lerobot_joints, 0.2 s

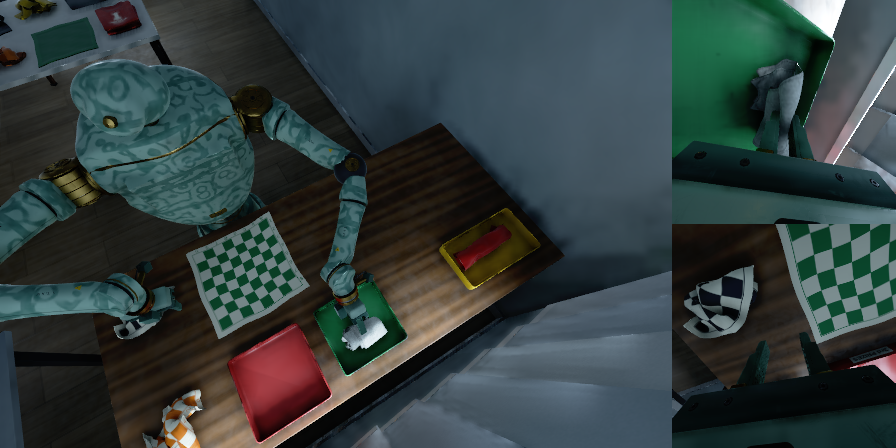R joints 128 50 -126 126 -107 81 -123, 413 -220 149, 0 1 -100, 18 98 1, 44. L joints 87 35 -95 76 58 -55 -12, 714 227 63, 67 -1 -74, 74 1 67, 13. Torso joints 256. Base. Camera 763 118 1005, -37 21 -91, 50 87 0
{"right_j1.pos": 128.5, "right_j2.pos": 49.9, "right_j3.pos": -125.6, "right_j4.pos": 126.2, "right_j5.pos": -106.5, "right_j6.pos": 80.9, "right_j7.pos": -123.3, "right_grip.pos": 40, "left_j1.pos": 86.6, "left_j2.pos": 34.8, "left_j3.pos": -95.4, "left_j4.pos": 76.1, "left_j5.pos": 57.5, "left_j6.pos": -55.0, "left_j7.pos": -11.7, "left_grip.pos": 12, "t1.pos": 255.7, "forward.pos": 0.0, "left.pos": 0.0, "turn_left.pos": 0.0}

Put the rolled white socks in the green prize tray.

{"right_j1.pos": 128.5, "right_j2.pos": 49.8, "right_j3.pos": -125.6, "right_j4.pos": 126.2, "right_j5.pos": -106.5, "right_j6.pos": 80.9, "right_j7.pos": -123.3, "right_grip.pos": 39, "left_j1.pos": 85.1, "left_j2.pos": 36.6, "left_j3.pos": -95.2, "left_j4.pos": 80.3, "left_j5.pos": 53.2, "left_j6.pos": -56.0, "left_j7.pos": -7.5, "left_grip.pos": 9, "t1.pos": 255.7, "forward.pos": 0.1, "left.pos": -0.1, "turn_left.pos": 0.0}
